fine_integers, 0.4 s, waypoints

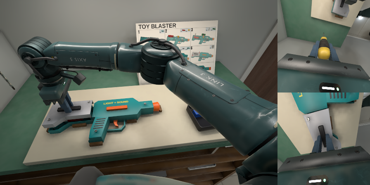R 484 109 97, 1 0 -100, -98 20 -1, 15. L 586 277 300, 1 0 -100, -98 21 -1, 29. Base. Head -19 43. Camera 108 -27 459, 69 -24 -68, -33 -95 0
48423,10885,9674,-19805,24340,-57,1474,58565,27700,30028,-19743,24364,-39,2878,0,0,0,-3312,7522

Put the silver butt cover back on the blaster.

48369,10665,8215,-19804,24327,-51,0,58570,27677,30078,-19744,24364,-41,36,-16,11,-1,-3309,7520
